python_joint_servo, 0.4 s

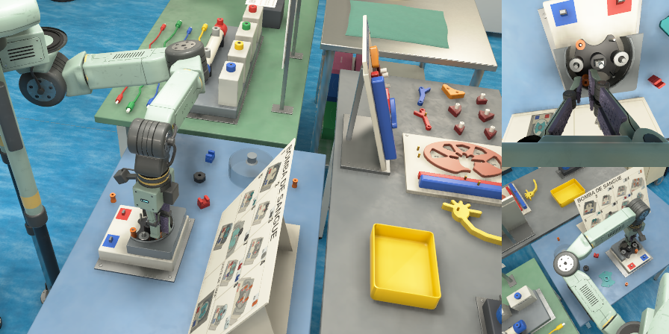R joints 28 101 81 102 77 97 98, 312 -485 91, 0 0 -100, 76 65 0, 10. Torso joints 616. Base. Camera 41 -1254 975, 41 63 -66, 86 -50 6
arm.servo_j([0.484, 1.759, 1.410, 1.782, 1.349, 1.686, 1.707])
arm.gripper.move(0.010)
torso.move(0.616)
base.move(0.000, 0.000, 0.000)

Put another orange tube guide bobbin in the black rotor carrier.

arm.servo_j([0.484, 1.759, 1.411, 1.783, 1.351, 1.685, 1.706])
arm.gripper.move(0.021)
